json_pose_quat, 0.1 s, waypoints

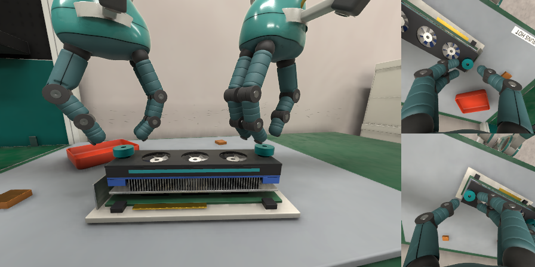R 379 -94 109, 1 0 -100, -49 87 0, 32, tips 0 -25 146, 12 24 147, -12 24 147. L 373 97 108, 1 0 -100, -50 86 -1, 33, tips 0 25 145, 12 -24 146, -12 -24 146. Base. Camera 188 -2 141, 98 -2 -20, -2 -100 0
{"right": {"position": [0.379, -0.094, 0.109], "rotation": [0.004, -0.256, 0.967, 0.000], "gripper": 0.032, "thumb": [0.000, -0.025, 0.146], "index": [0.012, 0.024, 0.147], "middle": [-0.012, 0.024, 0.147]}, "left": {"position": [0.373, 0.097, 0.108], "rotation": [0.003, -0.260, 0.965, -0.003], "gripper": 0.033, "thumb": [0.000, 0.025, 0.145], "index": [0.012, -0.024, 0.146], "middle": [-0.012, -0.024, 0.146]}, "base": [0.000, 0.000, 0.000]}

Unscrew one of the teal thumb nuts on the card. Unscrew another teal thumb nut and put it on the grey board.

{"right": {"position": [0.378, -0.094, 0.108], "rotation": [0.004, -0.221, 0.975, 0.000]}, "left": {"rotation": [0.003, -0.220, 0.976, -0.003], "thumb": [0.000, 0.026, 0.146], "index": [0.012, -0.025, 0.147], "middle": [-0.012, -0.025, 0.147]}}
